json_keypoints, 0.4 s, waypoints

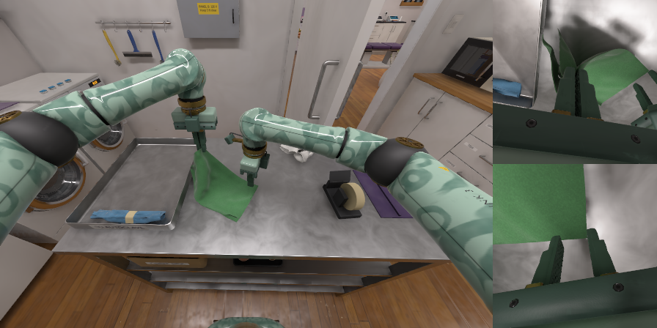R 520 -21 48, 0 1 -100, 95 -32 -1, 30. L 563 140 150, -10 0 -100, 0 -100 -1, 3. Base. Head 0 45. Camera 163 0 477, 71 0 -71, 0 -100 0
{"right": {"points": [520.1, -22.0, 168.4, 496.0, -12.7, 48.6, 543.1, -28.7, 48.2]}, "left": {"points": [574.6, 139.2, 269.0, 562.9, 128.3, 149.5, 562.8, 151.4, 149.6]}, "base": [0.0, 0.0, 0.000], "head": [0.000, 0.786]}

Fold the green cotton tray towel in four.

{"right": {"points": [520.8, -23.9, 162.9, 494.8, -12.5, 43.3, 543.6, -32.6, 42.5]}, "left": {"points": [574.6, 139.4, 269.0, 562.8, 127.7, 149.5, 562.7, 152.2, 149.7]}, "head": [-0.001, 0.786]}
